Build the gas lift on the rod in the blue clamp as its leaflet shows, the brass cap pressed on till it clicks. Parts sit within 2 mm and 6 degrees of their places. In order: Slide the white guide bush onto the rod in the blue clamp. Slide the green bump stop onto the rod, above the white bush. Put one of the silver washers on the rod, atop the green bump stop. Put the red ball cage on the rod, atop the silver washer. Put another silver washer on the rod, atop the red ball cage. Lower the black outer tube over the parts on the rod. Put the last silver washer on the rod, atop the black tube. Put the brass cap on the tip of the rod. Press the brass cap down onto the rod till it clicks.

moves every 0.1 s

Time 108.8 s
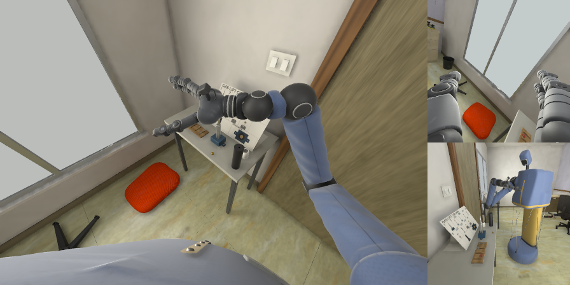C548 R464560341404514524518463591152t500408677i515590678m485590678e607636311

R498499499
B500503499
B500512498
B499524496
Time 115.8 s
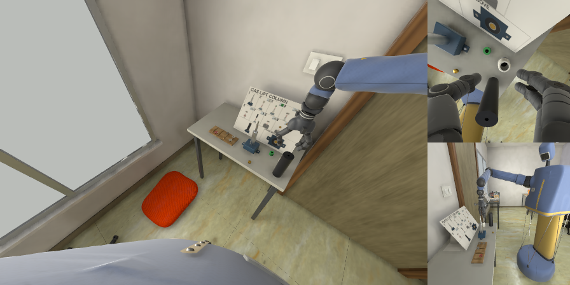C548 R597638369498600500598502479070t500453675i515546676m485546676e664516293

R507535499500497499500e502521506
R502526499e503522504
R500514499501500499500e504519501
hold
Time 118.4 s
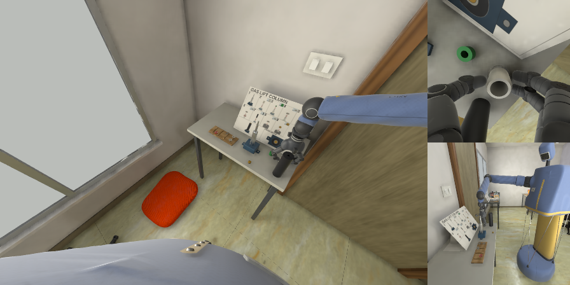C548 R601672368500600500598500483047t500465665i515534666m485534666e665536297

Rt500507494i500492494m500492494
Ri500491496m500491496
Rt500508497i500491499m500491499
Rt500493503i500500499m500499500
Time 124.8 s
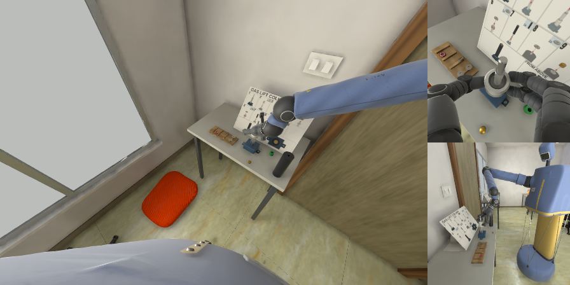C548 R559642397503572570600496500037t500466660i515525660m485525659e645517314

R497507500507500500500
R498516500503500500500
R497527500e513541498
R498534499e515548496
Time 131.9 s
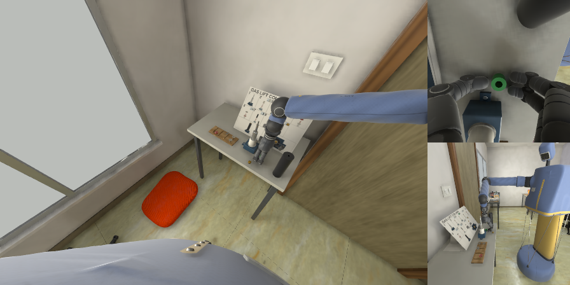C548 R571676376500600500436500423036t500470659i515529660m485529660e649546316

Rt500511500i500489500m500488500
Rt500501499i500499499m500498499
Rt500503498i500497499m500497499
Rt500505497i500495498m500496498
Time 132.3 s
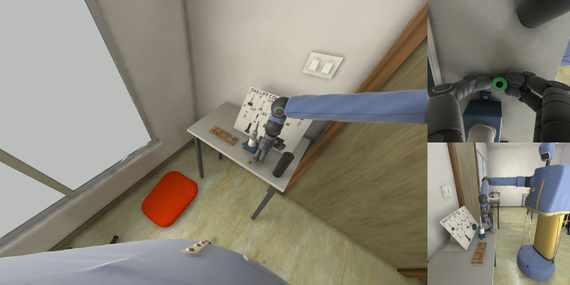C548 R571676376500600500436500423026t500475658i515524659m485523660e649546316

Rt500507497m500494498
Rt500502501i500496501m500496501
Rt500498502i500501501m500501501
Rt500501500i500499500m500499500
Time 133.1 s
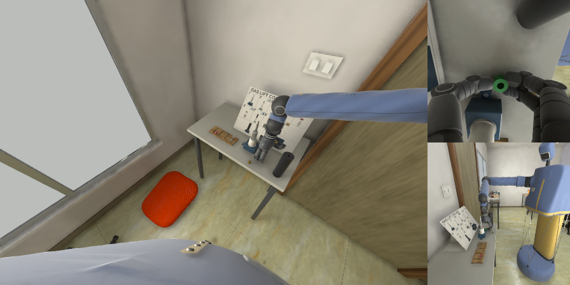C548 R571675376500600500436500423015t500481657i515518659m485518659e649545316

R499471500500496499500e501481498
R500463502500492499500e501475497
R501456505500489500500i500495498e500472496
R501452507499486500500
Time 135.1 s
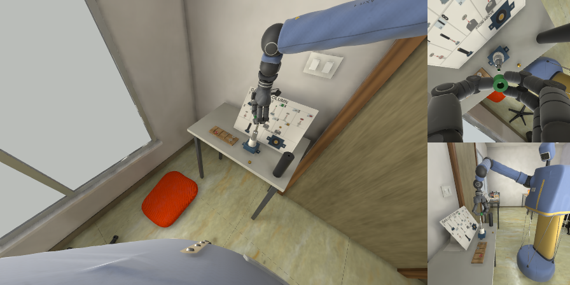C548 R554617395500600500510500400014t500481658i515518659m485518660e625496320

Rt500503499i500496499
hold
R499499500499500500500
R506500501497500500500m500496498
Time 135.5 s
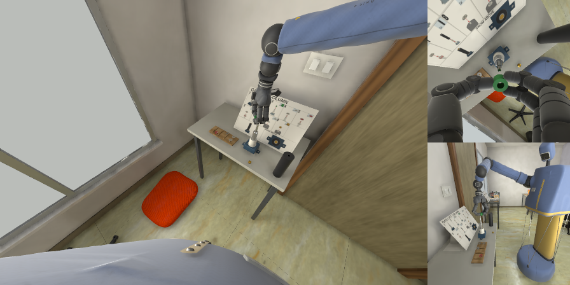C548 R554617395500600499510499400014t500481658i515518660m485517660e625496320

R512501503494500500500
R510504503494500500500i500497498
R504507501496500499500
R500509499498500499500
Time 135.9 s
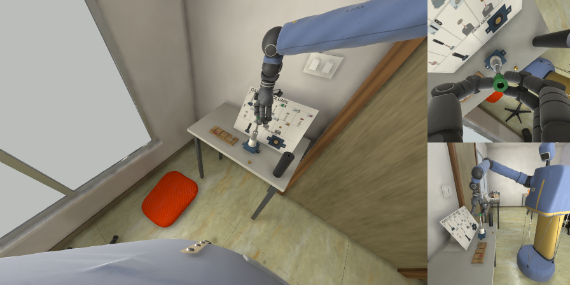C548 R558620396500600491510491401014t500481658i515518660m485518660e623498322

R499511499
R499512499
R499512499
R498510499
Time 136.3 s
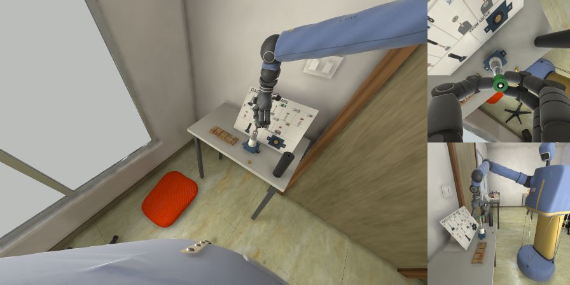C548 R558626396500600491510491401014t500481658i515518660m485518660e623501324

R498509500
R499512500
R499517499
R499520499e498512506
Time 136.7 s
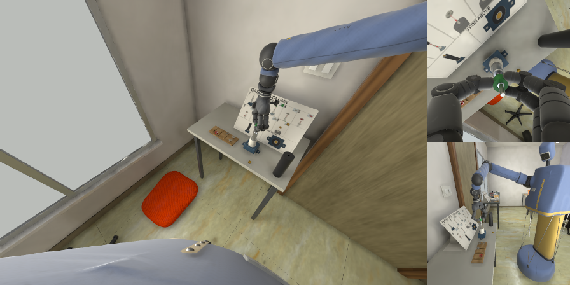C548 R558631396500600491510491401014t500481658i515518660m485518660e624506326

R499520499
R498514499
R498509499
hold
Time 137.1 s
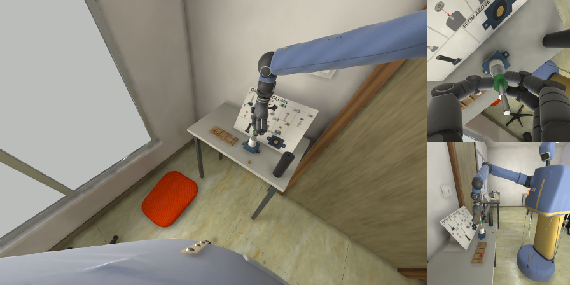C548 R558639396500600491510491401014t500481658i515518659m485517660e623509327

R499500499
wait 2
Rt500502499i500498499m500497499
Rt500501500i500499500m500499500
Rt500499500i500501500m500501500
Rt500498500i500502500m500502500
Rt500496500i500504500m500504500
Rt500495500i500505500m500505500
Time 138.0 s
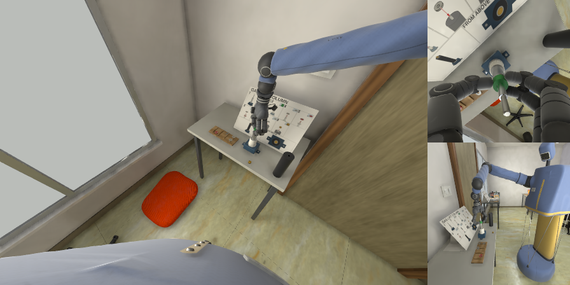C548 R558639396500600491510491401019t500478658i515520660m485519660e623509327

Rt500493500i500508500m500508500
hold
hold
hold
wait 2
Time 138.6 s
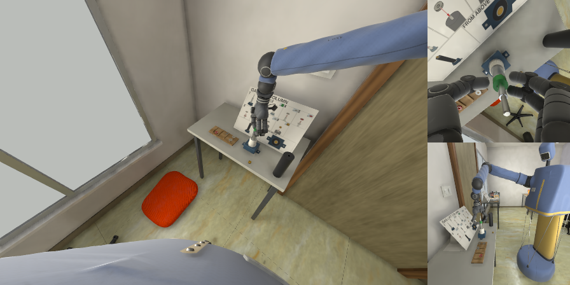C548 R558639396500600491510491401034t500471658i515528660m485527660e623509327

R499497499
R499488499
R499477500
R498468500
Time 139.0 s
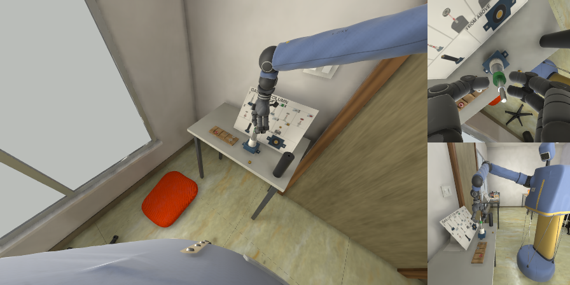C548 R558632396500600491510491401034t500471658i515528660m485527660e624506326

R498465499
R498467499
R496473499500499500500
R486482496500496500500e491488500
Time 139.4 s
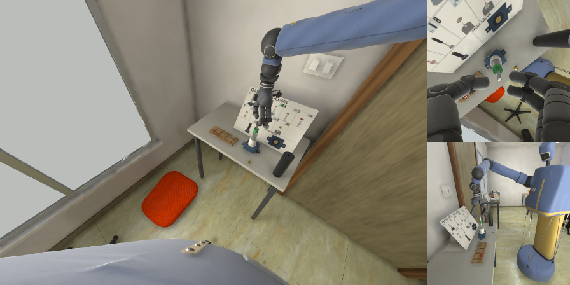C548 R557619395500600492511492401034t500471658i515528660m485527660e623499323

R474491492500493500500
R464505494501489500500
R460519499501486501500
R464531507501483501500
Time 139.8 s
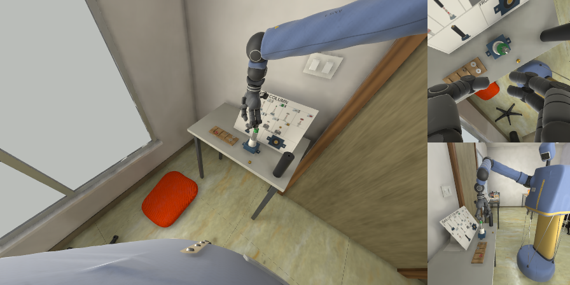C548 R542624394501600493530493405034t500471658i515528660m485527660e615498328

R471538515502481501500
R476542518503480501500e474524521
R480543520503481501500e475524519
R482544519503481502500e477527518
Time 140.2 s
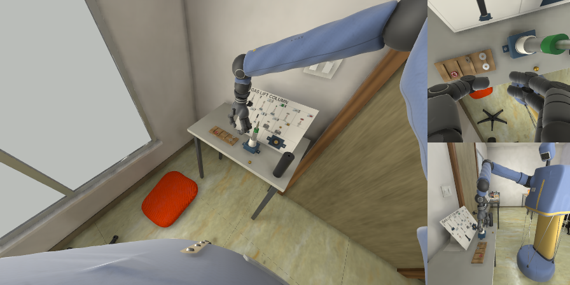C548 R531644403501600496557496418034t500471658i515528660m485527660e603508336

R484544518503481502500
R487543515503484501500
R489541511503487501500
R493531507502491501500
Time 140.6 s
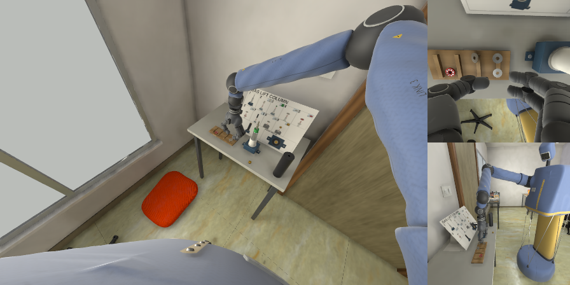C548 R526661408500600499573499432034t500471658i515528660m485527660e594520343

R498520502502495500500
R499510500
R499502499
hold
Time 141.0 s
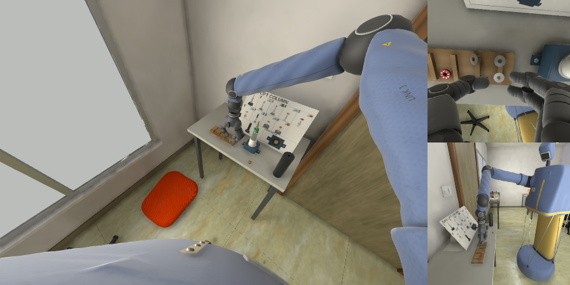C548 R526667409500600500576500435034t500471658i515528660m485527660e593523344

R499499499500500500500
Ri500499500m500499500
R498501499500499500500
R498502499
R498503499500499500500
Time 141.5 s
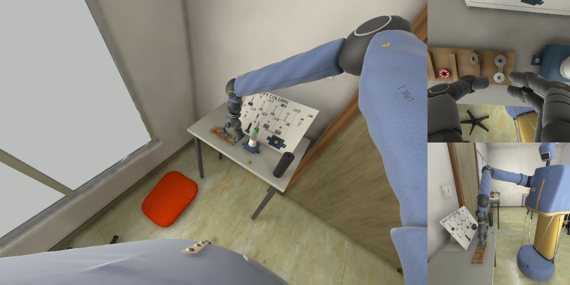C548 R526668409500600500577500436033t500471658i515527660m485527660e593524344

R499504499
R499505499
R499504499
R499504499
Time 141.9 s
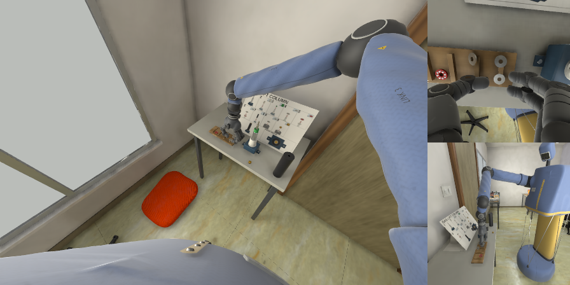C548 R526670409500600500577500436033t500471658i515527660m485527660e593525344

R499504499
R499504499
R499504499
R499504500
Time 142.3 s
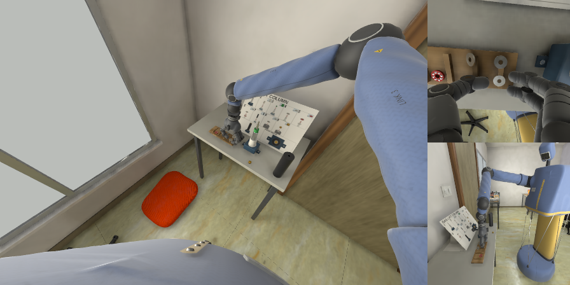C548 R526672409500600500577500436033t500471658i515527660m485527660e593527345

R499504500
R499499499t500500501
Rt500500502
hold
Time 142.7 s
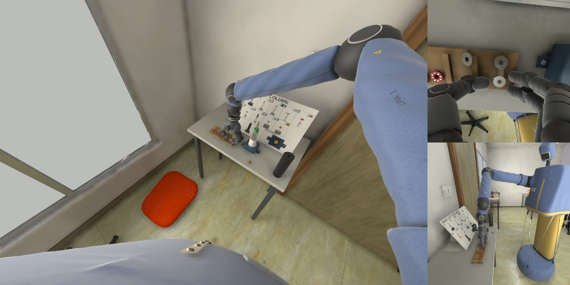C548 R525673409500600500577500436032t500472658i515527660m485527660e593528345

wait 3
R499498499
R499497499
R499497500
hold
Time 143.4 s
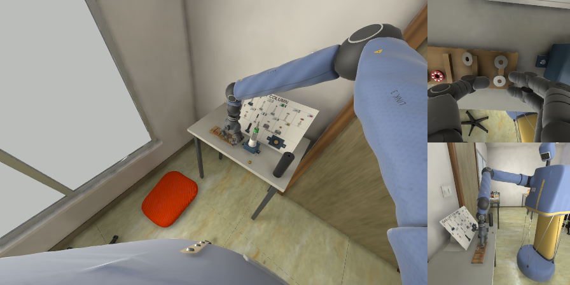C548 R525672409500600500577500436032t500472659i515527660m485527660e593527345

hold
hold
Rt500505499i500496500m500495500
hold
Ri500496500
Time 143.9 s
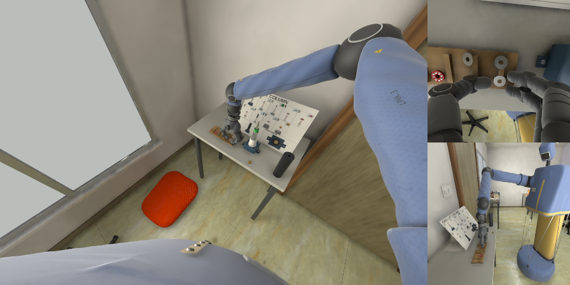C548 R525672409500600500577500436026t500475658i515524660m485523660e592527345

Rt500503500i500496500m500495500
Ri500496500m500495500
Rt500502500i500496500
Rt500503500i500496500m500495500
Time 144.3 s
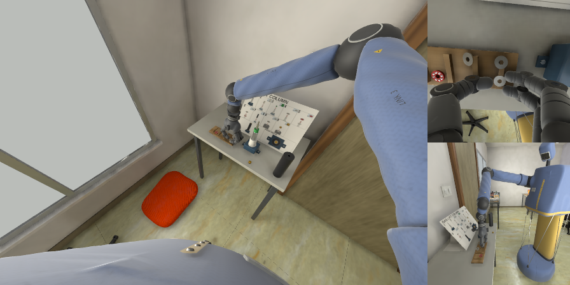C548 R525672409500600500577500436018t500478658i515519660m485518660e592527345

Rt500504500i500496500m500495500
Rt500504500i500496500
Rt500504500i500496500m500501500
Rt500504500i500496500m500501500
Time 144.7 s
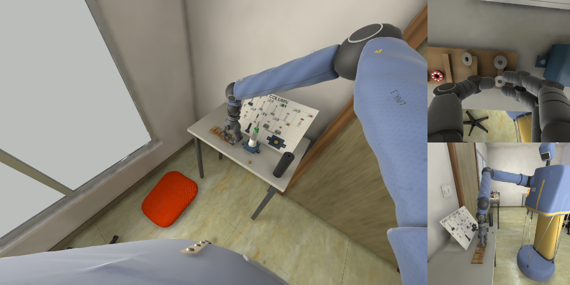C548 R525672409500600500577500436010t500483659i515515660m485515660e592527345

Rt500504500i500496500
Rt500499500i500500501
Rt500500499i500498499m500498499
Rt500501498i500498498m500497498
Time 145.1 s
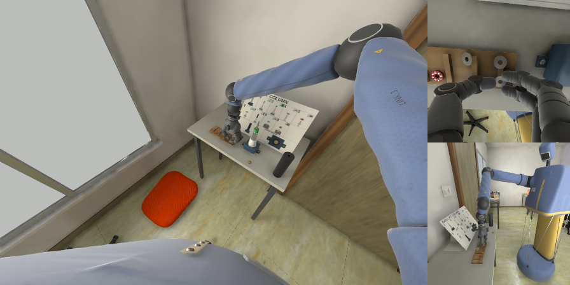C548 R525672409500600500577500436008t500484658i515514660m485515660e592527345

Rt500503498i500497498m500496499
R499495499i500498499m500497499
R499489499t500502499
R500481499
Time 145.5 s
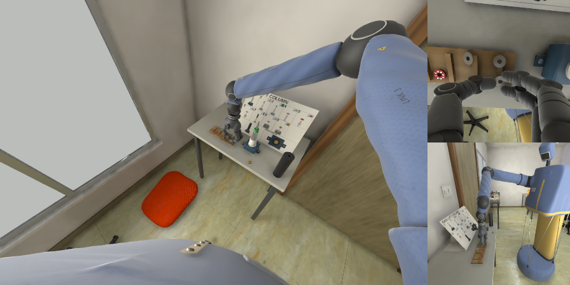C548 R526669409500600500577500436007t500484658i515514660m485514660e593526344

R500475497
R503467492
R507459485
R512457478
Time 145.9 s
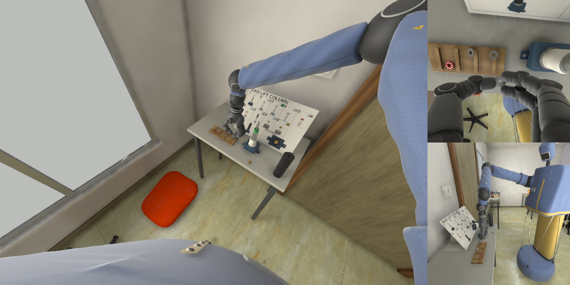C548 R528654404500600501577500436007t500484658i515514660m485514660e598516340

R515458473e525468481
R518459471
R521460471
R525462475
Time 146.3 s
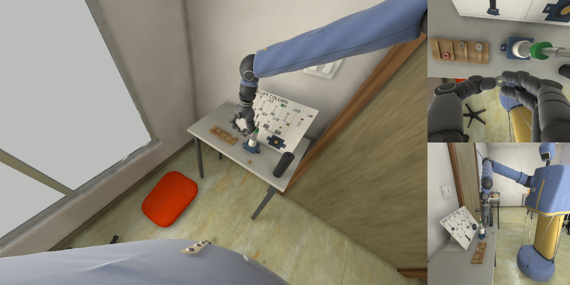C548 R537636392500600501577501436007t500484658i515514660m485514660e611501331

R529462480
R532466488
R534471499e519483480
R529477507
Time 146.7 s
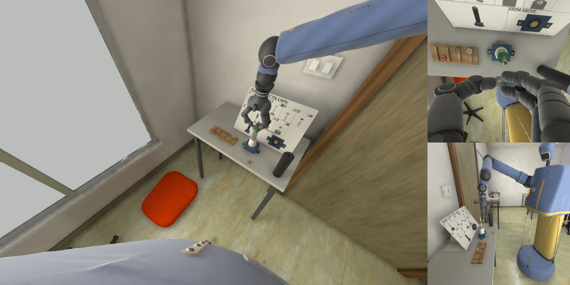C548 R552622389500600501577501436007t500484658i515514660m485514660e622491320

R520483508499500500500
R511490505
R504496501
Ri500499500
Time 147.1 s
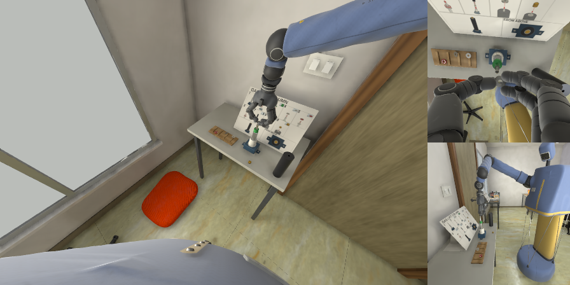C548 R556619391499600500577500436007t500484658i515514660m485514660e625489317

hold
hold
R499499501
R500499503
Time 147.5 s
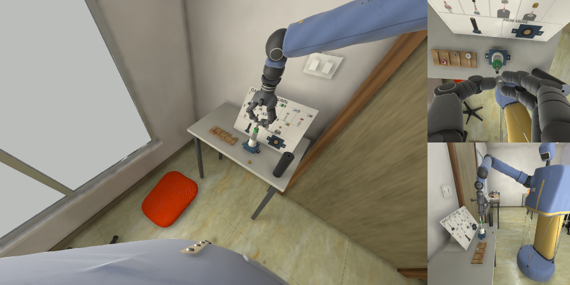C548 R556619392500600500577500436007t500484658i515514660m485514660e624489317

R500499504
R500499504
R500499504
R501499504
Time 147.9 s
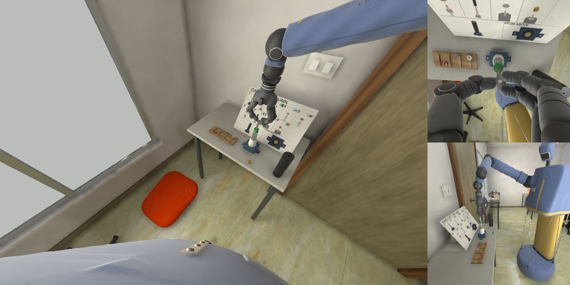C548 R557619394500600500577500436007t500484658i515514660m485514660e624489318

R501499504
R500499504
R500500503
R499502501
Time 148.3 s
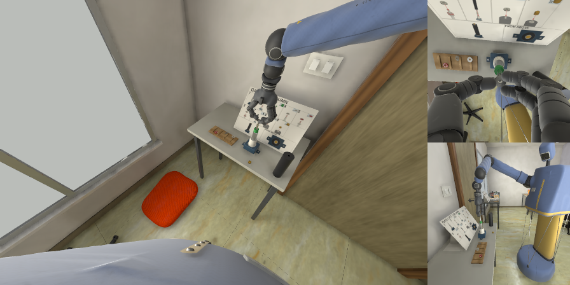C548 R558620396500600500577500436007t500484658i515514660m485514660e623490318

R499504500
R499504499
R499504499
R499504500
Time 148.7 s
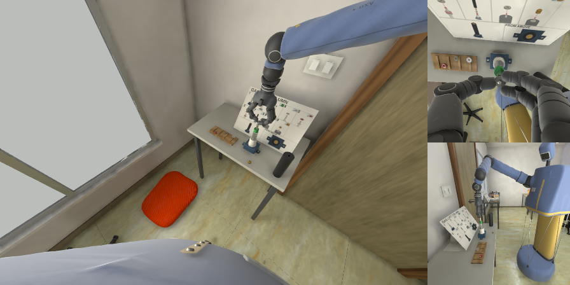C548 R558622396500600500577500436007t500484658i515514660m485514660e623491319

R499504500
R499504499
R499504499
R499504499
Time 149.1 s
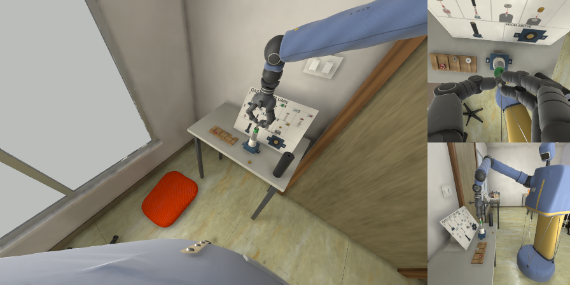C548 R558624396500600500577500436007t500484658i515514660m485514660e623493320

R499504499
R499504499
R499503499
hold
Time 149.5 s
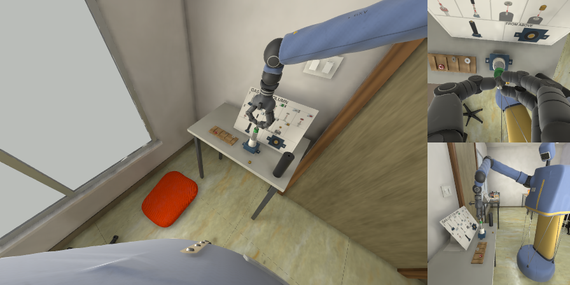C548 R558626396500600500577500436007t500484658i515514660m485514659e624494320

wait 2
Rt500501499m500499499
Rt500500499i500500501m500499500
Rt500498500i500502500m500502500
Rt500497500i500503500m500503500
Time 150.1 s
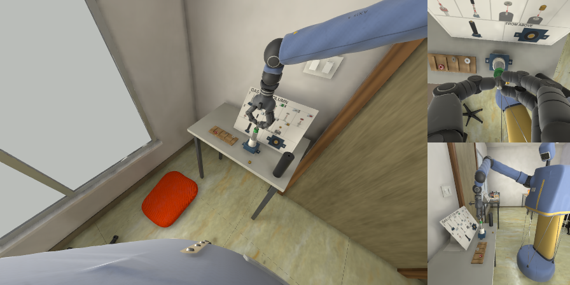C548 R558626396500600500577500436009t500483658i515514660m485515660e624494320

Rt500496500i500505500m500505500
R498499500t500492500i500510500m500509500
Rt500492500i500509500m500509500
hold
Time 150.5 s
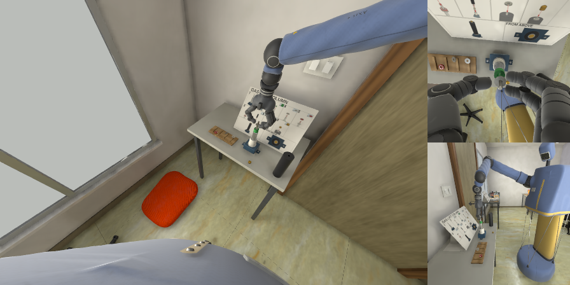C548 R558627396500600500577500436024t500475658i515522660m485522660e623494321

Ri500503500
hold
Rt500500501
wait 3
R499493499
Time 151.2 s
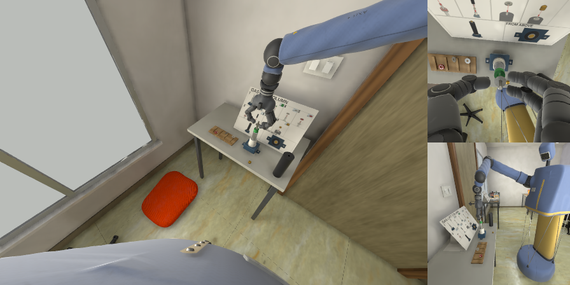C548 R558626396500600500577500436030t500473659i515525660m485525660e623494320

R499484499
R498477499e497488495
R497475500500501500500e495487496
R490477505500505500500
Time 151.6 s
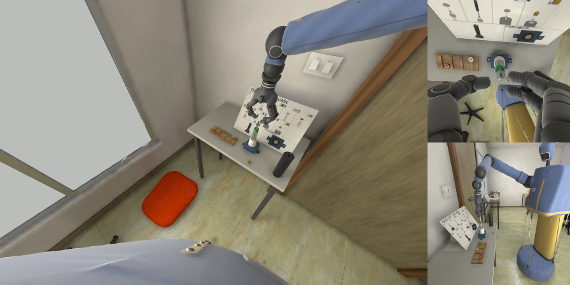C548 R557617396500600500576501435030t500473659i515525660m485525660e623489318

R479482512500510500500
R468491519500515499500
R459501523500520499500
R456512524500524500500
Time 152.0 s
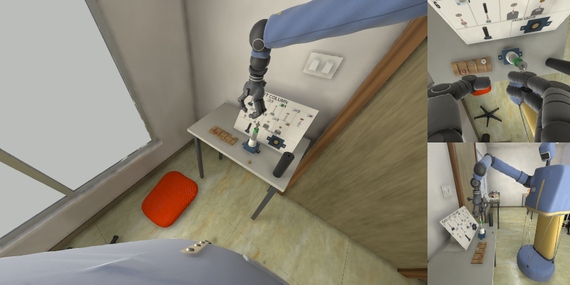C548 R542615405500600500556500417030t500473659i515525660m485525660e612491325

R458520523500526500500
R462526520501527500500e468531527
R464530518501528500500
R467532517501529499500
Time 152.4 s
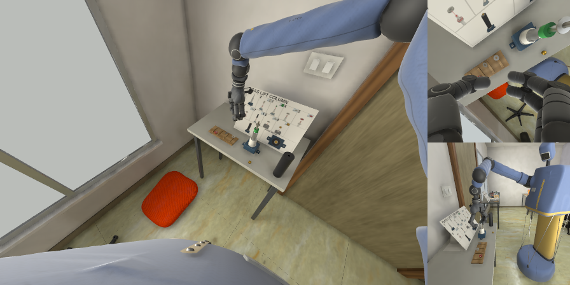C548 R526627414500600499517499401030t500473659i515525660m485525660e598504337

R469534517501528499500
R469536516501528500500
R471537515501528500500
R471538515502527500500
